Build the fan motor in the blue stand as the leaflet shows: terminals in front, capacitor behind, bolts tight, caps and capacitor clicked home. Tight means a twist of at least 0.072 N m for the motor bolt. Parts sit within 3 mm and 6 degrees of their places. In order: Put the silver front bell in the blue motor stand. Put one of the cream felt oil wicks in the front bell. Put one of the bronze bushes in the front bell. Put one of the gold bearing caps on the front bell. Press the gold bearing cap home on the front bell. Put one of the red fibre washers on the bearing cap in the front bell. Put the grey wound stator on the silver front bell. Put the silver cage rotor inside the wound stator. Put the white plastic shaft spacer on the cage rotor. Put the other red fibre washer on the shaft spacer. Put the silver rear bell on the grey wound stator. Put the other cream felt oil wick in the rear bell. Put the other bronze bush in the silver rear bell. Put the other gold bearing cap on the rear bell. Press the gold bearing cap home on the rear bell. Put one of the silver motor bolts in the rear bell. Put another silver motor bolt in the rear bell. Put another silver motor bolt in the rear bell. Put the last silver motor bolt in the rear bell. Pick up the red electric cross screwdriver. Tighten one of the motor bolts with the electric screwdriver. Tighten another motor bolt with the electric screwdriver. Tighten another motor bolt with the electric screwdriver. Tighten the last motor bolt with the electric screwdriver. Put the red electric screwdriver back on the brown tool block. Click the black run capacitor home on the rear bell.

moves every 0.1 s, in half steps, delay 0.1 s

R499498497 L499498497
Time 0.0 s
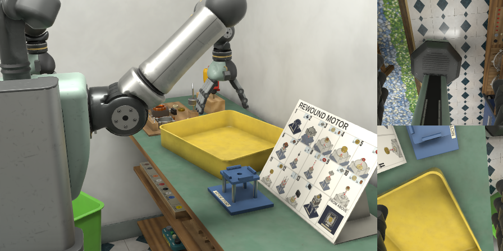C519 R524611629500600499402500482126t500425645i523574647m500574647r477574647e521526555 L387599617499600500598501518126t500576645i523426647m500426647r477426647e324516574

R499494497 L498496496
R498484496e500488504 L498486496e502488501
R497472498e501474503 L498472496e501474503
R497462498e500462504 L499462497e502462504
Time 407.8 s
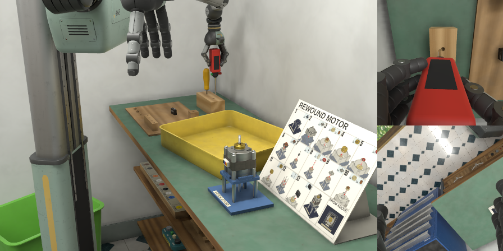C519 R479540474499600500521500598126t500425645i523574647m500574647r477574647e411455504 L528617823500600499403499475035t500527645i523476646m500474646r477477646e493526756

hold
hold
hold
hold
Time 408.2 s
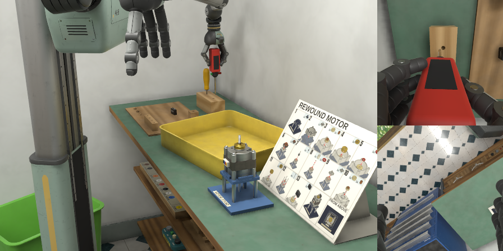C519 R479540474499600500521500598126t500425645i523574647m500574647r477574647e411455504 L528616823500600499403500474035t500527645i523476646m500474646r477477646e493526756

hold
L497494494
hold
L496494495
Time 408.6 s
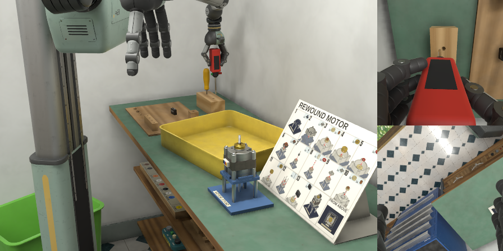C519 R479540474499600500521500598126t500425645i523574647m500574647r477574647e411455504 L528616823500600500403500474035t500527645i523476646m500474646r477477646e493525756

hold
hold
L493502496
L489510496
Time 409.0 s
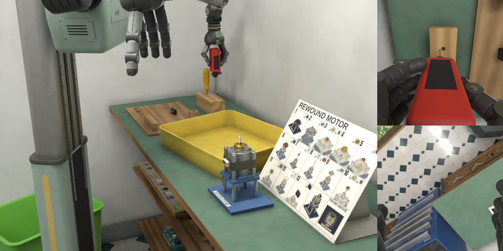C519 R479540474499600500521500598126t500425645i523574647m500574647r477574647e411455504 L528617823500600499403500474035t500527645i523476646m500474646r477477646e492525757

L486514496
L488512497
L492508498
L496504495
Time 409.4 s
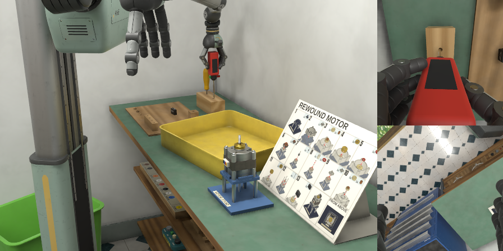C519 R478540474499600500521500598126t500425645i523574647m500574647r477574647e411455504 L526621822500600499403499474035t500527645i523476646m500474646r477477646e490525758

L498500496
hold
hold
hold
hold
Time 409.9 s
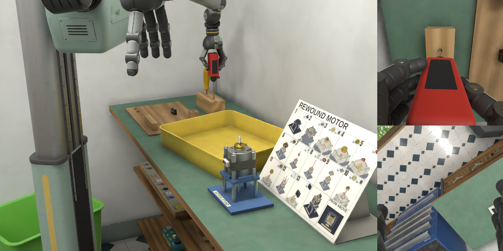C519 R479540474499600500521500598126t500425645i523574647m500574647r477574647e411455504 L526621822500600499403500474035t500527645i523476646m500474646r477477646e490526758

hold
L497494498
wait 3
L497512498
L497528498
L497538498e500520496
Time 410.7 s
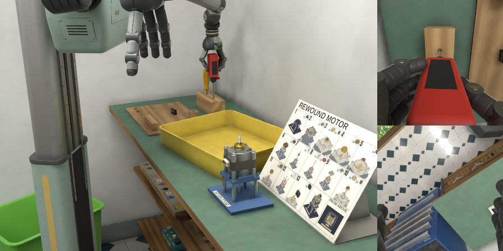C519 R478540473499600500521500598126t500425645i523574647m500574647r477574647e411455504 L525623823500600500403500474035t500527645i523476645m500474646r477477646e490527758

L500552496t500461479i500520494m500522493r500520493
L500552500
L497536501
L497522498
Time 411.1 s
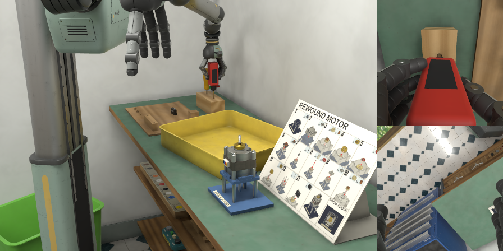C519 R479540474499600500521500598126t500425645i523574647m500574647r477574647e411455504 L526634822500600499403499474035t500526644i523476646m500473646r477477646e490534756

L495508497i500522492m500523492r500521492
L496500495
hold
hold
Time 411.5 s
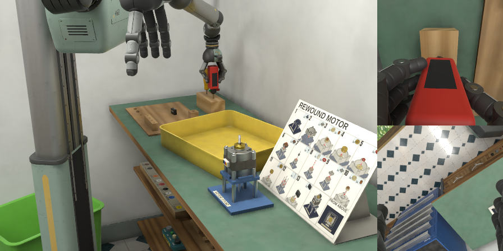C519 R478540474499600500521500598126t500425645i523574647m500574647r477574647e411455504 L525636822500600500403500474035t500526644i523476646m500473646r477477646e490535756

hold
L497498498t500479492i500511497m500512497r500511497
Lt500500501i500501500m500501500r500501500
Lt500501500i500499500m500499500r500499500
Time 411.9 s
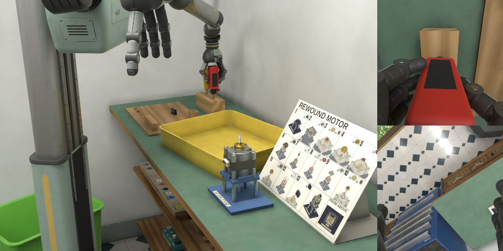C519 R479540474499600500521500598126t500425645i523574647m500574647r477574647e411455504 L525636822500600500403500474037t500527645i523475646m500473646r477476646e490535756

hold
Lt500500499i500499500m500499500r500499500
Li500499500
Lt500504500i500495500m500495500r500495500
Lt500509500i500489500m500491500r500489500
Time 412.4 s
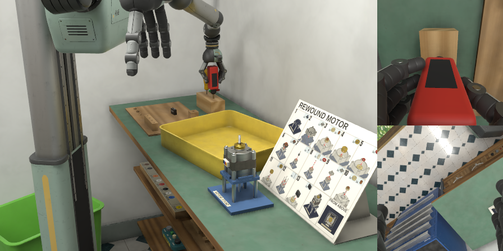C519 R479540474499600500521500598126t500425645i523574647m500574647r477574647e411455504 L525636822500600499403500474042t500530645i523473646m500470646r477474646e490536756

Lt500512500i500485500m500490500r500484500
Lt500509500i500491500m500494500r500490500
Lt500505500i500496500r500496500
hold
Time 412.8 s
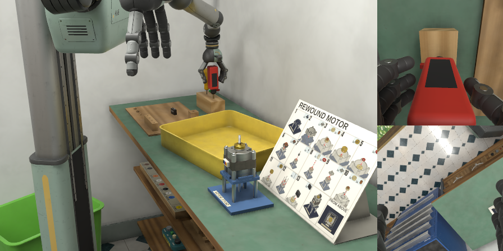C519 R479540474499600500521500598126t500425645i523574647m500574647r477574647e411455504 L525636822500600499403500474060t500540645i523461647m500462646r477461646e491536756

Li500501500
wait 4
L500498500
hold
hold
hold
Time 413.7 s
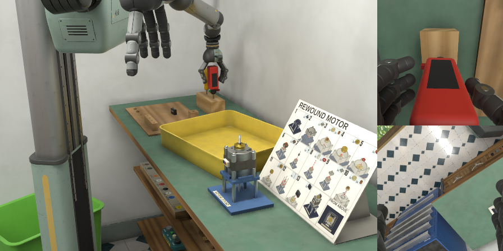C519 R479540474499600500521500598126t500425645i523574647m500574647r477574647e411455504 L526636822500600499403500474060t500540645i523461647m500462646r477461646e491536755

L497478501
L497458501
L498438499
L498430496
L495422497
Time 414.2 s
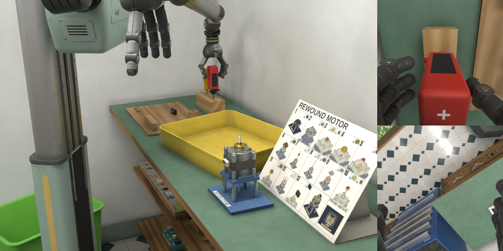C519 R479540474499600500521500598126t500425645i523574647m500574647r477574647e411455504 L526627823500600500403500474060t500540645i523461647m500462646r477461646e490528758

L495426497
L496440495
L498456496
L498476496
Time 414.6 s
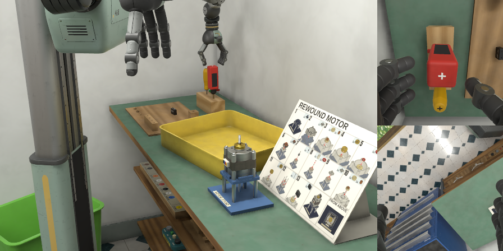C519 R479540474499600500521500598126t500425645i523574647m500574647r477574647e411455504 L525613822500600500403500475060t500540645i523461647m500462646r477461646e489521759

hold
hold
hold
L498478499
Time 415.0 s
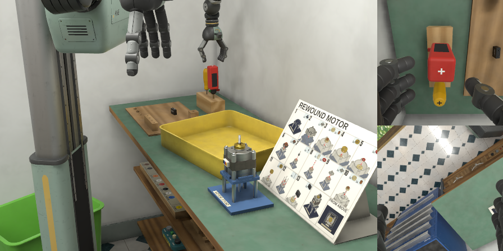C519 R479540474499600500521500598126t500425645i523574647m500574647r477574647e411455504 L525611822500600499403500475060t500540645i523461647m500462646r477461646e489521759

L497462498e499482502
L497470498
hold
hold
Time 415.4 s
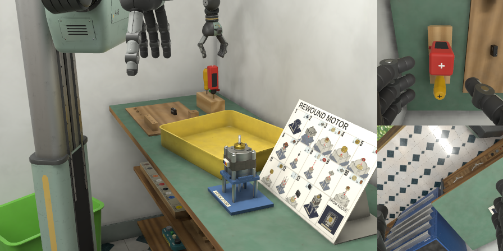C519 R478540474499600500521500598126t500425645i523574647m500574647r477574647e411455504 L525606822500600500403500475060t500540645i523461647m500462646r477461646e490519759

hold
B500500501
B500500511
B500500528
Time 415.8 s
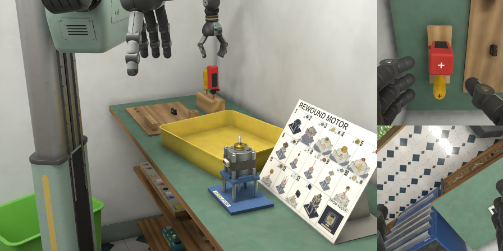C519 R480540474499600500520500598126t500425645i523574647m500574647r477574647e412455504 L523606823500600500404500474060t500540645i523461647m500462646r477461646e488519760

B500500545
B500500554
L497500501 B500500554
B500500543
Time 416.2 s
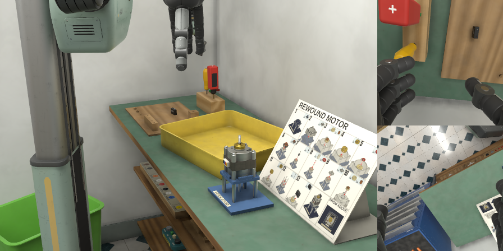C519 R503540485499600500505500600126t500425645i523574647m500574647r477574647e431455504 L493606837500600499409499459060t500540645i523461647m500462646r477461646e468519769

B500500526
hold
hold
hold
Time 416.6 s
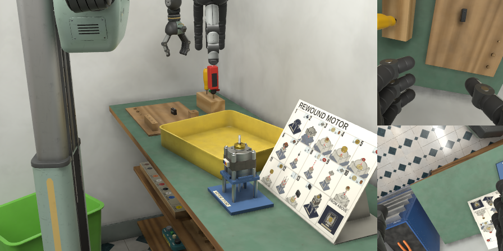C519 R509540489499600500500500600126t500425645i523574647m500574647r477574647e437455505 L483606840500600499411500455060t500540645i523461647m500462646r477461646e461519771

hold
hold
hold
hold
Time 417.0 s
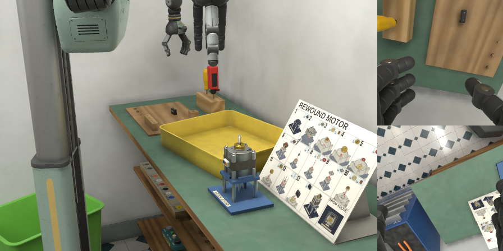C519 R509540489499600500500500600126t500425645i523574647m500574647r477574647e437455505 L483606840500600499411500455060t500540645i523461647m500462646r477461646e461519771

hold
hold
hold
Lt500505501i500492501m500495501r500492501
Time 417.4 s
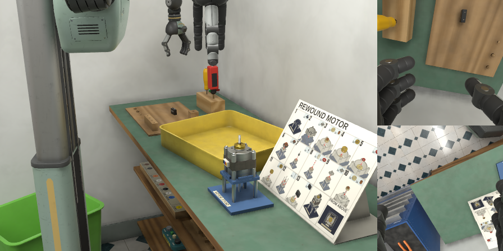C519 R509540489499600500500500600126t500425645i523574647m500574647r477574647e437455505 L483606840500600499411500455060t500540645i523461647m500462646r477461646e461519771

Lt500516504i500477501m500484503r500477501
Lt500524503i500456494m500473502r500456494
Lt500527500i500448485m500470499r500448485
Lt500523497i500458482m500479497r500459482
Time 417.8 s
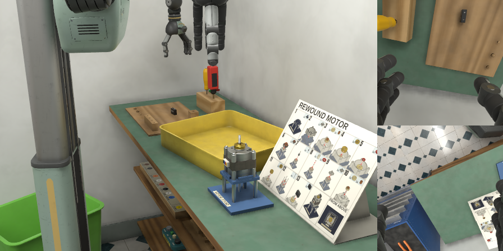C519 R509540489499600500500500600126t500425645i523574647m500574647r477574647e437455505 L483606840500600499411500455106t500561648i523422644m500437649r477421644e461519771

Li500477487
Li500490492r500490493
hold
L498500496t500500499m500501500
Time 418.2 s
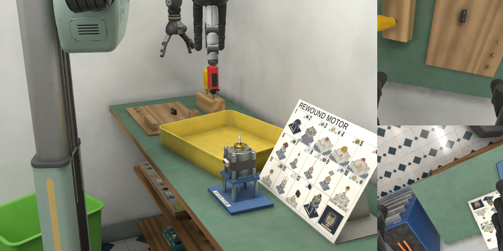C519 R509540489499600500500500600126t500425645i523574647m500574647r477574647e437455505 L483606840500600499411500455126t500574645i523399631m500427647r477398629e461519771

L495514488500508500500t500496500m500505500
L493532480500520500500t500492500i500498498m500508500
L492548470500536500500t500490500m500510500
L492560463501550498500t500490500m500510500
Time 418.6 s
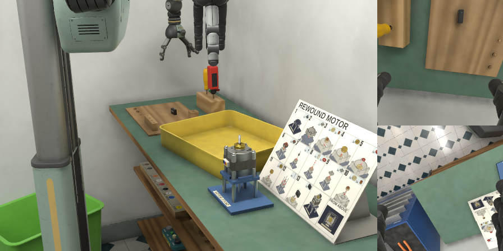C519 R509540489499600500500500600126t500425645i523574647m500574647r477574647e437455505 L483611837499600499406499465118t500569645i523399631m500433647r477398629e456518772

L495562462501558498500t500492500m500511500
L494560464501562498500t500493500m500511500
L494556466501562498500t500494499m500511499
L494556466500564500500t500494499m500511500
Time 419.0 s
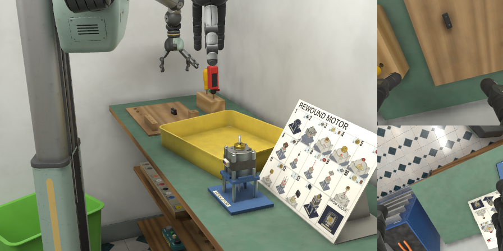C519 R509540489499600500500500600126t500425645i523574647m500574647r477574647e437455505 L482627828500600500401500514092t500558646i523400631m500448647r477398629e444519774

L495556469500564500500t500493499m500511500
L494556471501562498500t500492500m500511500
L494556471501562498500t500492500m500512500
L493558468501562498500t500491500m500511500
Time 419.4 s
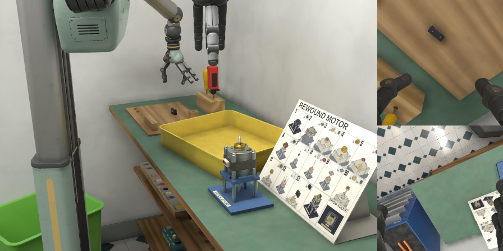C519 R509540489499600500500500600126t500425645i523574647m500574647r477574647e437455505 L481640822500600500419500559072t500551645i523400631m500461647r477398629e445520774

L494564466501560498500t500491500m500505500
L494568466501556498500t500491500m500504500
L496562467500546500500t500491500
L494546475502532501500t500491500
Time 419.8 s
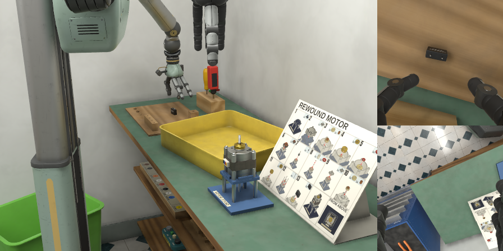C519 R509540489499600500500500600126t500425645i523574647m500574647r477574647e437455505 L480654815500600499449500586056t500541645i523400631m500467647r477398629e450525773

L495526485501518498500t500497500i500498498m500506499
L497508494t500485497i500500499m500525493r500504503
Lt500498500i500498498m500499500r500499500
L498498499t500497500m500498501r500499499
